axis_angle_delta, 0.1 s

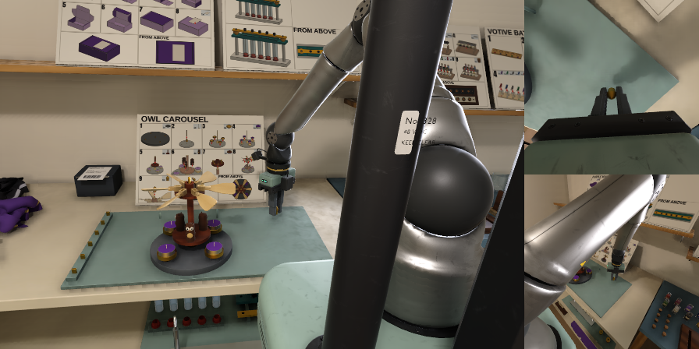R 540 95 847, 0 0 -100, 64 -77 0, 16. Camera -304 291 1295, 92 -17 -36, -16 -99 4

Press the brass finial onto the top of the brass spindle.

position: -0.2 0.4 0.5; gripper: 1.0
